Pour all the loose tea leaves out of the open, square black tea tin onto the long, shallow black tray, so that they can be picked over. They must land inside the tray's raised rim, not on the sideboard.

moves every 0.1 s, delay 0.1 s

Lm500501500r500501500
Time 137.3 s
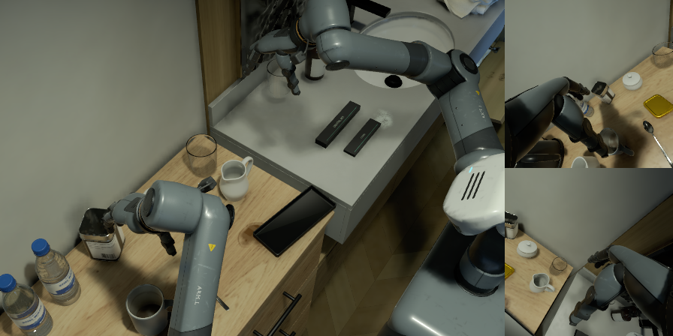C551 R511701471501600500419500559096t517487622i529606624m506607625r482607621e607700473 L451720387500600499580499440096t517513622i529394623m506393625r482393621e478719294

L499502502499502501500t500499500m500501500r500505500
L498505505498504504500t500490503i500505502m500503501
L496510509498507507500t500498501i500502501m500503500r500502500
L495514513497510508500t500492502i500502501m500502500r500501500
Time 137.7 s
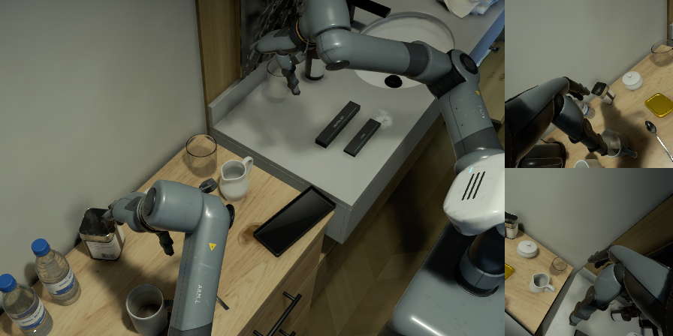C551 R511701471501600500420500559096t517487622i529606624m506607625r482607621e607700473 L451721388496600498577501436096t517508623i529396624m506395625r482398621e478719295

L494516516496512510500t500501499i500501500m500502499
L493517518495512511500t500501500m500501500
L493520519495513512500
L493520520496513512500
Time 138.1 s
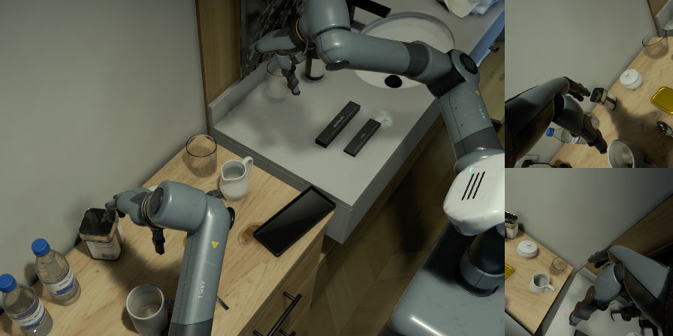C551 R511701471501600500420500559096t517487622i529606624m506607625r482607621e607700473 L448728394483598493566506425093t517507623i529398625m506397624r482398621e478722297

L492520519496513512500
L492520519495513511500
L493521519495514511500
L493520518496514512500
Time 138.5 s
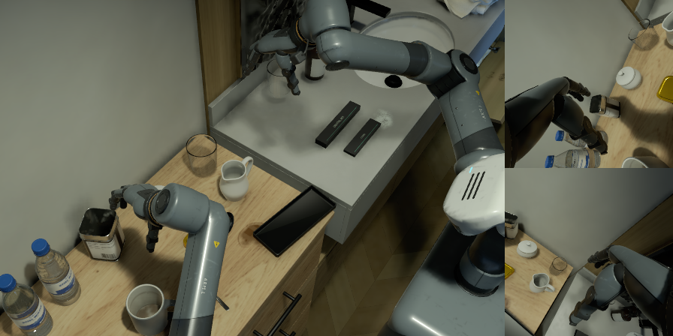C551 R511701471501600500420500559096t517487622i529606624m506607625r482607621e607700473 L443737404463592492546510412095t517509623i529398625m506397625r482398621e477725300

L493519517496513512500
L492519516495513512500
L492518515495513511500
L493517513496513511500
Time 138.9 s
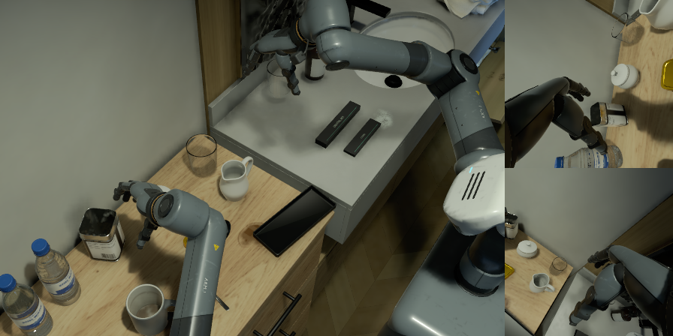C551 R511701471501600500420500559096t517487622i529606624m506607625r482607621e607700473 L439745411445584494525510404095t517509623i529398625m506397625r482398621e477728303

L493516512496513512500
L493516510495514512500
L494514507496513511500
L494511504496512510500
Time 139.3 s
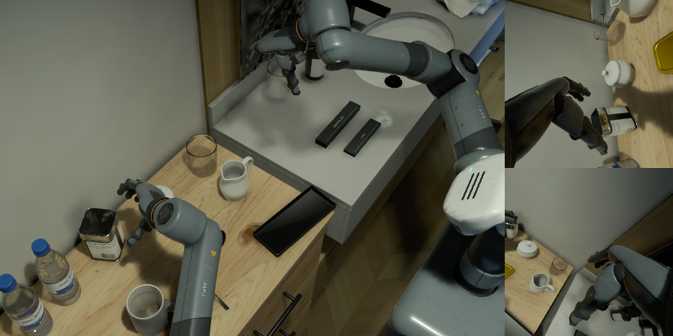C551 R511701471501600500420500559096t517487622i529606624m506607625r482607621e607700473 L436752417432573501504505400095t517509623i529398625m506397625r482398621e478730304

L495508503497510508500
L497506501498507507500
L498504500498504504500
L500501500499502502500
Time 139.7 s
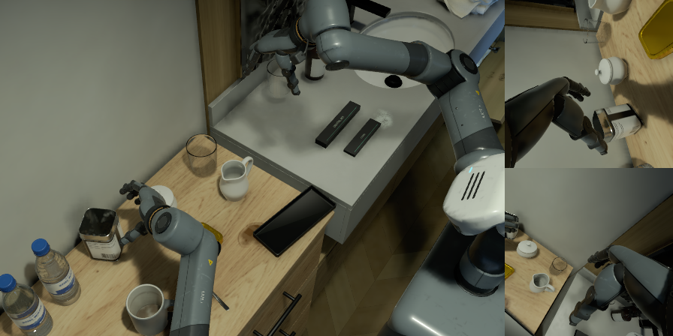C551 R511701471501600500420501559096t517487622i529606624m506607625r482607621e607700473 L434755418424565508490501400095t517509623i529398625m506397625r482398621e478731302

hold
L500500500
hold
L497504501
L491510502500501500500
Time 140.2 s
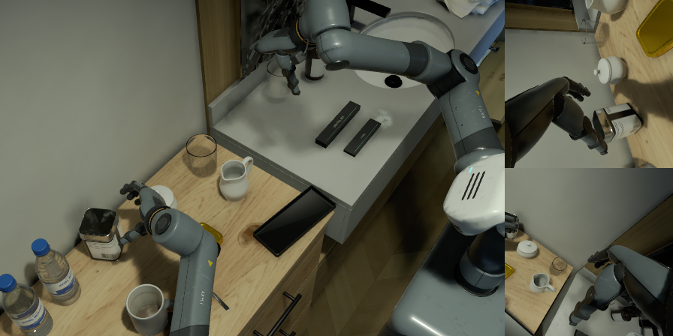C551 R511701471501600500420501559096t517487622i529606624m506607625r482607621e607700473 L434755418423564508489500401095t517509623i529398625m506397625r482398621e478731302

L485517503
L482521503500502500500
L479524504
L478525503
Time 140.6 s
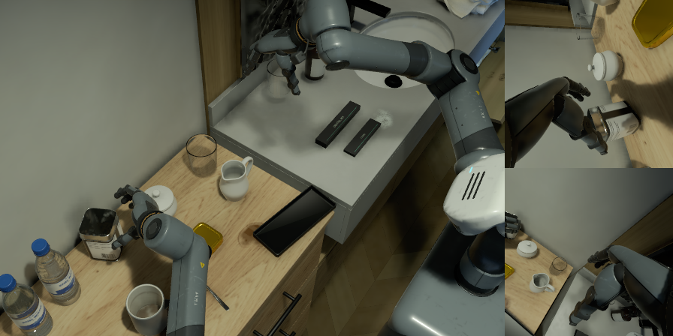C551 R511701471501600500420500559096t517487622i529606624m506607625r482607621e607700473 L428762419424564509488500401095t517509623i529398625m506397625r482398621e479733303

L480524503
L483521502
L487516502
L491512501
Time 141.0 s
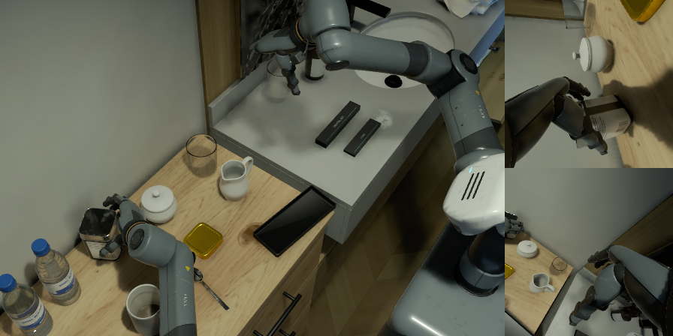C551 R511701471501600500420500559096t517487622i529606624m506607625r482607621e607700473 L419772421424564510487500401095t517509623i529398625m506397625r482398621e479737307

L495507501
L498502500
hold
Li500501500
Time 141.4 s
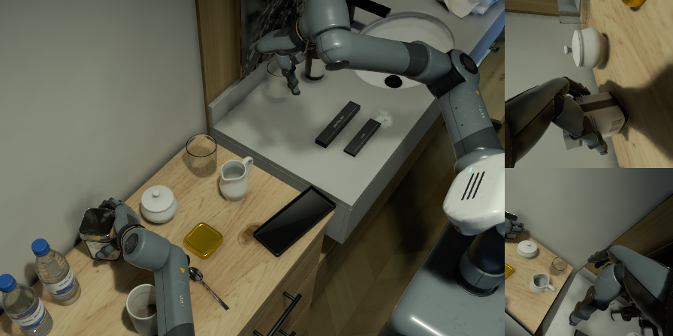C551 R511701471501600500420501559096t517487622i529606624m506607625r482607621e607700473 L417775421424564510487500401095t517509623i529398625m506397625r482398621e480739309

Lt500496501i499506501m500504500r500505500
Li499506500
Lt500495500m500505500r500505500
L500500500t500496500i500503500m500505500r500505500
Li500504500m500505500r500505500
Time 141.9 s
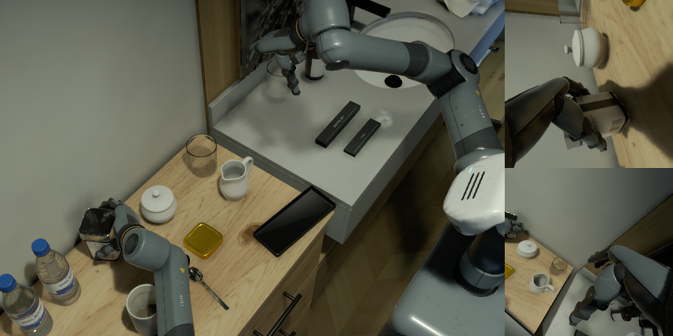C551 R511701471501600500420501559096t517487622i529606624m506607625r482607621e607700473 L417775421424564510487500401087t517505624i528404625m506401625r483402621e480738309

Lt500497500i500505500m500505500r500505500
Lt500496500m500505500r500505500
Li500504500m500505500r500505500
Lt500497500i500505500m500505500r500505500
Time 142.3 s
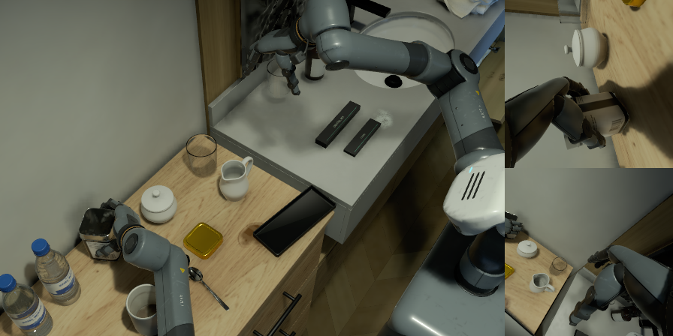C551 R511701471501600500420501559096t517487622i529606624m506607625r482607621e607700473 L417775421424564510487500401076t517500624i528409625m506407625r483409621e480739309

Lt500497500m500505500r500501500
Lt500501500i500499500m500505500r500499500
Li500501500m500500499r500501500
Lt500492501i500505500m500501500
Lt500482501i499510500m500503500r500502500
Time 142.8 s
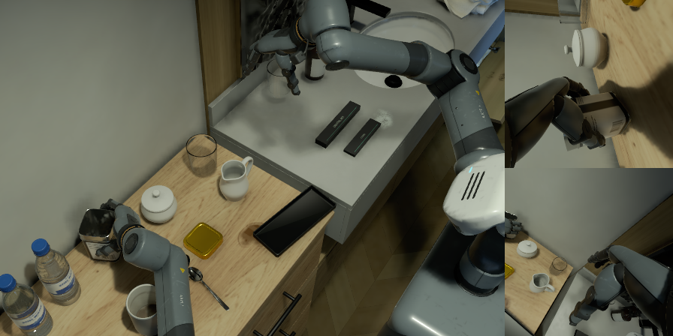C551 R511701471501600500420501559096t517487622i529606624m506607625r482607621e607700473 L417775421424564510487500401072t517501624i527411625m506412625r484411621e480739309

Lt500477500i499511500m500505500r500503500
Lt501479500m500506500
Li499511500r500504500
Lt501481500
Lm500506499
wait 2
L503496499
L508491498
L515485496
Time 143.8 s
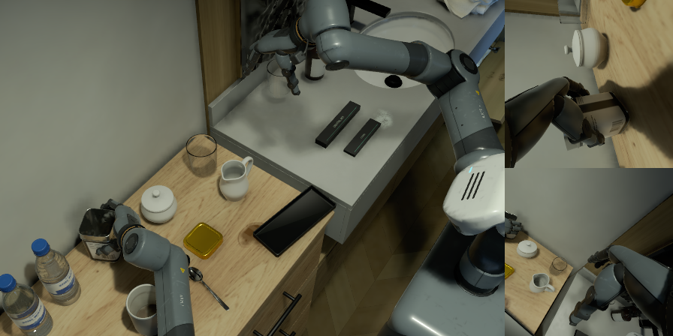C551 R511701471501600500420501559096t517487622i529606624m506607625r482607621e607700473 L417775421424564510487500401069t517498624i527413625m506412625r484412621e480738308

L522480495e498489487
L530475494e498488485
L538472495
L543473496
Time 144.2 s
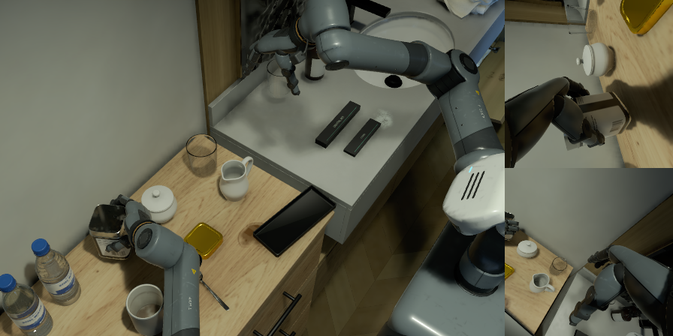C551 R511701471501600500420501559096t517487622i529606624m506607625r482607621e607700473 L426767419424564510487500401069t517498624i527413625m506412625r484412621e479735303

L547475498
L549479500500500499500
L551482502500499498500
L551485505501499497500
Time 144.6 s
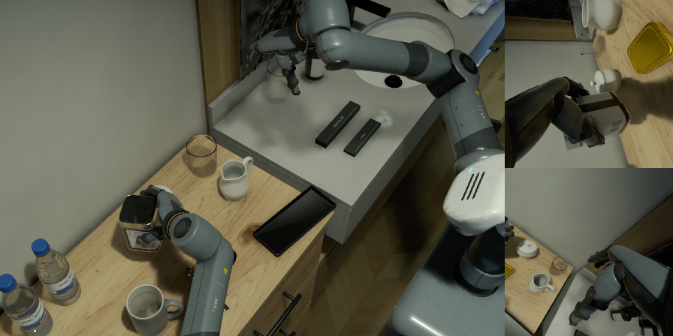C551 R511701471501600500420501559096t517487622i529606624m506607625r482607621e607700473 L445757418424564510487500401069t517498624i527413625m506412625r484412621e479733300

L551488508502499494500
L551490510503499492500
L551492511503498490500
L550495512504498489500
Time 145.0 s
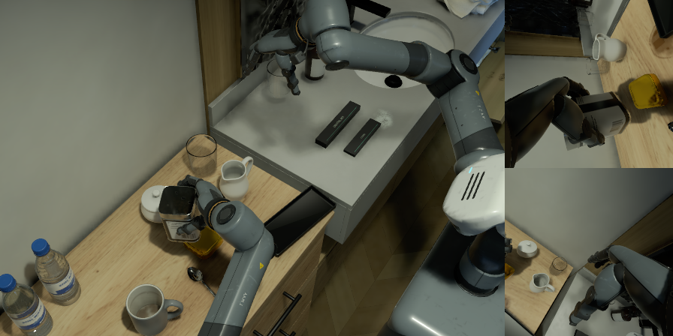C551 R511701471501600500420501559096t517487622i529606624m506607625r482607621e607700473 L468751421429569511489504401069t517498624i527413625m506412625r484412621e479735305

L551496514505499488500e502508526
L549498516505499487500
L548500517505499487500
L547502518505499486500
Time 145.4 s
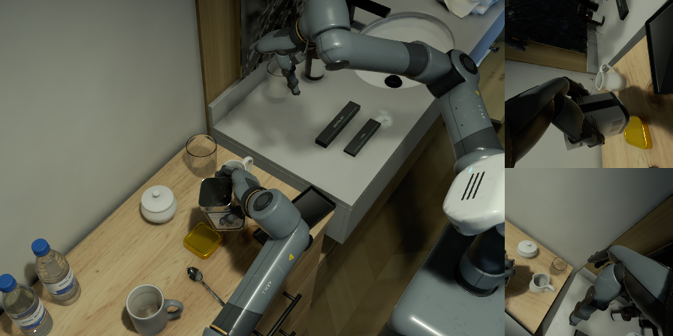C551 R511701471501600500420501559096t517487622i529606624m506607625r482607621e607700473 L490750427442580514493512401069t517498624i527413625m506412625r484412621e480739317

L547503519506499485500
L546505519506499485500
L546507520507500485500
L545508521507500485500
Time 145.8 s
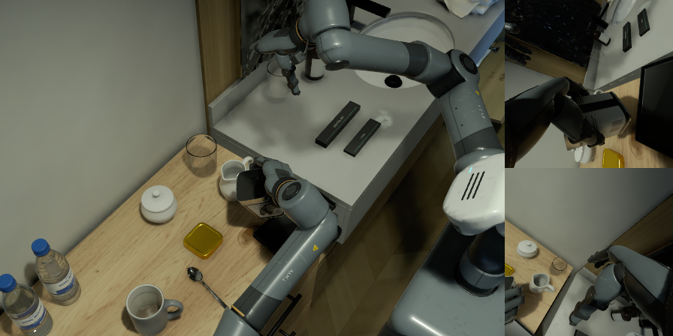C551 R511701471501600500420501559096t517487622i529606624m506607625r482607621e607700473 L511752435460589520498521402069t517498624i527413625m506412625r484412621e485746329

L545509521507499484500
L544511520507499483500
L543512520508500483500e522520513
L540512518508500484500e521519510
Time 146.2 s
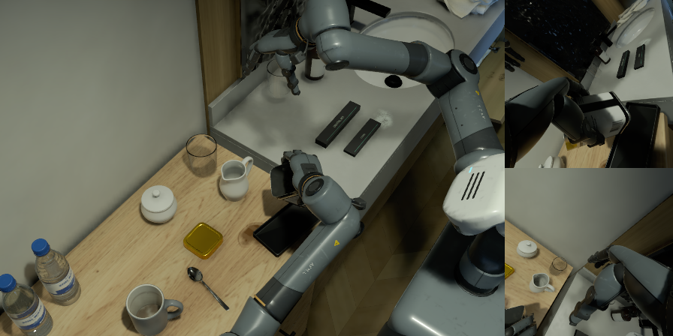C551 R511701471501600500420501559096t517487622i529606624m506607625r482607621e607700473 L531756444481594529506531405069t517498624i527413625m506412625r484412621e494755339

L535512516507500486500
L528511513505500489500t502481500
L522509510504500491500
L513505505503500494500
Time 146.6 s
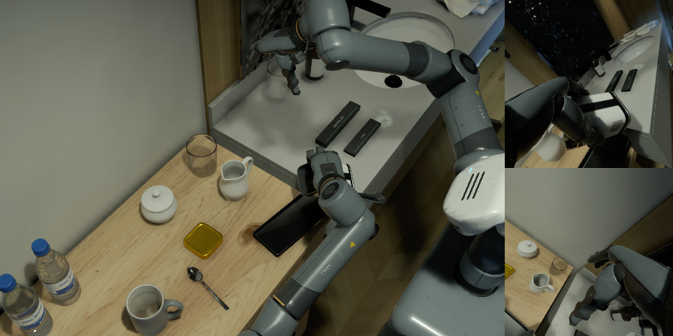C551 R511701471501600500420501559096t517487622i529606624m506607625r482607621e607700473 L547761452501592538513538408069t517498624i527413625m506412625r484412621e502763342

L506502501
L501500500
hold
hold
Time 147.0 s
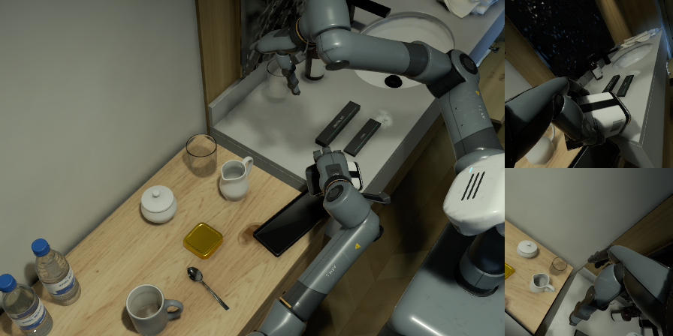C551 R511701471501600500420501559096t517487622i529606624m506607625r482607621e607700473 L551763453506591540515539409069t518498624i527413625m506413625r484413621e505765343

hold
hold
hold
hold
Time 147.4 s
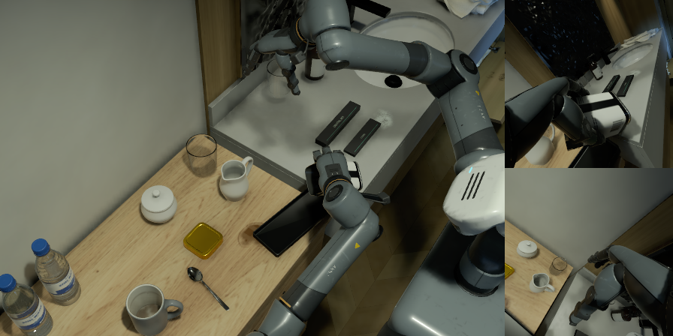C551 R511701471501600500420501559096t517487622i529606624m506607625r482607621e607700473 L551763453506591540515539409069t518498624i527413625m506413625r484413621e505765343

hold
hold
hold
Lt500481500
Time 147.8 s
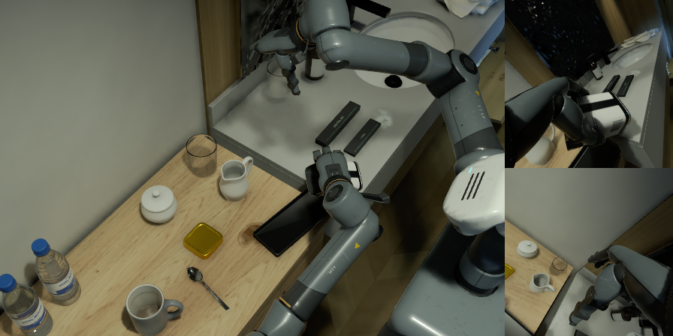C551 R511701471501600500420501559096t517487622i529606624m506607625r482607621e607700473 L551763453506591540515539409069t518498624i527413625m506413625r484413621e505765343

hold
hold
hold
L499501499502500496500
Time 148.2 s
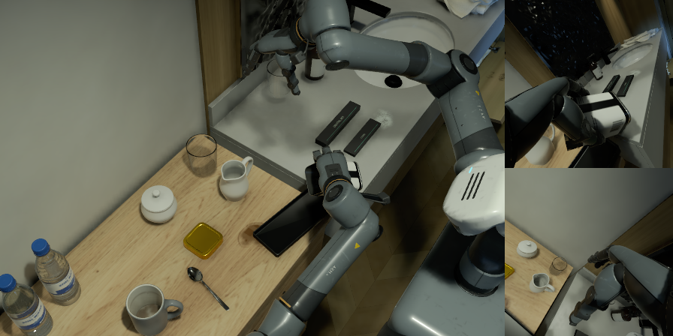C551 R511701471501600500420501559096t517487622i529606624m506607625r482607621e607700473 L551763453506591540515539409069t517498624i527413625m506412625r484413621e505765343

L497503498504500491500
L494504498505500487500
L492505498506500485500
L492506498507501484500
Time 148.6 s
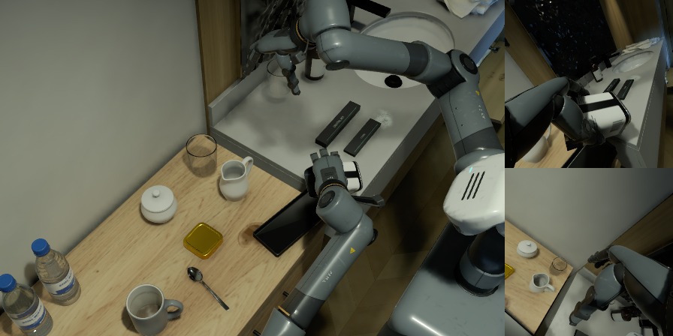C551 R511701471501600500420501559096t517487622i529606624m506607625r482607621e607700473 L550764453516588544519541411069t517498624i527413625m506413625r484413621e506769337

L492507498507501483500
L492508498507501483500
L491509498507501483500
L491508497507500484500e507509479
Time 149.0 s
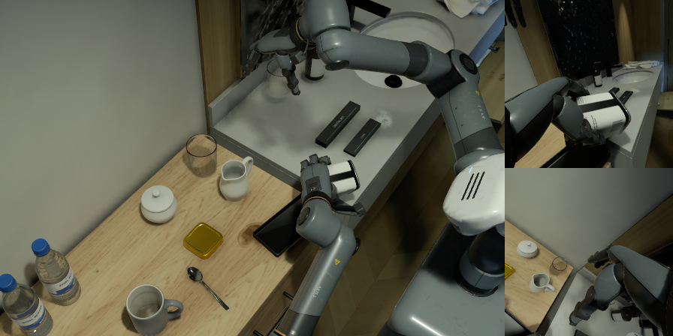C551 R511701471501600500420501559096t517487622i529606624m506607625r482607621e607700473 L548766453537577552529544415069t517498624i527413625m506412625r484412621e509775327

L491506496507500485500e508507481
L492503496506500486500e508506484
L493501497505500488500e506505488
L494500497505500490500e505504491
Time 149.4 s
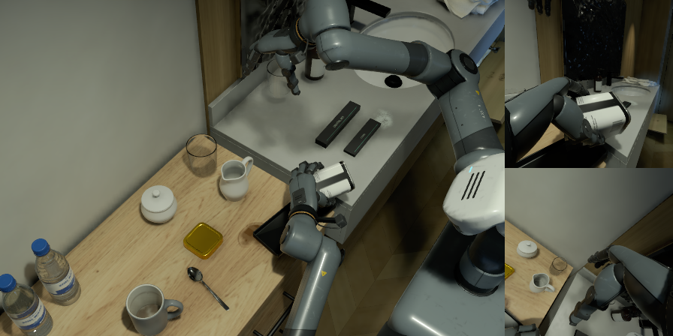C551 R511701471501600500420501559096t517487622i529606624m506607625r482607621e607700473 L545768452554561559538544419069t517498624i527413625m506413625r484412621e512778319

L494499497504500490500e504503491
L494499497504499490500e504502492
L494499497504499491500e503502493
L495500497504500491500e503502493
